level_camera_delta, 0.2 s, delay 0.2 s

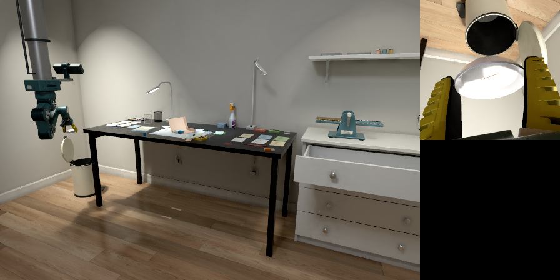R -1246 500 2313, -9 88 46, -98 0 -19, 76. Base. Camera 1219, 0 24 97, 100 0 0

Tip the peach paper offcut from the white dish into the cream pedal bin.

R500533500500500500490 B500500500
